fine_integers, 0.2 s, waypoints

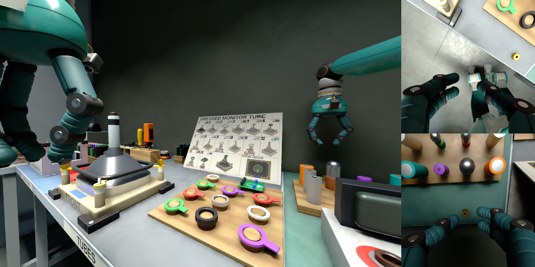R 587 -498 153, 0 1 -100, 61 79 1, 26, tips 0 -22 146, 12 21 146, -12 21 147. L 335 132 178, 0 0 -100, -17 -99 0, 26, tips 0 22 145, 12 -21 147, -12 -21 147. Base. Head -7 2. Camera 183 -11 196, 99 -12 -4, -12 -99 0
58714,-49786,15281,10155,29705,108,2618,0,-2221,14556,1151,2102,14636,-1151,2113,14712,33452,13188,17757,31273,-2617,7,2575,0,2171,14518,1151,-2124,14671,-1152,-2102,14653,0,0,0,-1211,361

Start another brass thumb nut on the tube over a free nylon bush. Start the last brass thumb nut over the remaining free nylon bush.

58983,-50130,14681,9343,29864,4,2603,0,-2183,14584,1151,2082,14636,-1152,2125,14707,33467,12480,17257,31274,-2615,6,2582,0,2182,14515,1151,-2073,14664,-1152,-2040,14652,0,-5,0,-1198,373
